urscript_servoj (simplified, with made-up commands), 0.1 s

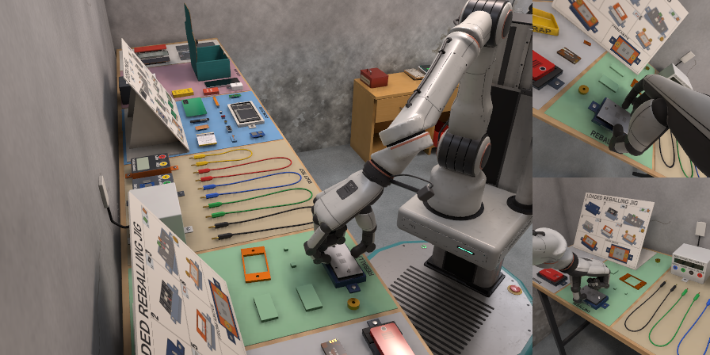R joints -6 -1 116 -47 45 47, 604 -5 22, 0 0 -100, 86 -51 0, 26, tips 24 34 155, 24 99 157, 9 62 95, -15 58 85, -31 57 77. Torso joints 278. Base. Camera 1254 452 721, -59 -61 -53, -70 71 -4
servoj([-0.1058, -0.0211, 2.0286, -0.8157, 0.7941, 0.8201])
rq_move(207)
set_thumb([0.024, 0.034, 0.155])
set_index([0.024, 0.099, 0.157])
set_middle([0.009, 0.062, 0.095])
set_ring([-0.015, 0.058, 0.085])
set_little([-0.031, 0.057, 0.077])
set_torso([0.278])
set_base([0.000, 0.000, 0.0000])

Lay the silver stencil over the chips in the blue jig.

servoj([-0.1055, -0.0213, 2.0359, -0.8192, 0.7861, 0.8297])
rq_move(235)
set_thumb([0.024, 0.038, 0.154])
set_index([0.025, 0.095, 0.156])
set_ring([-0.015, 0.059, 0.085])
set_little([-0.030, 0.057, 0.077])
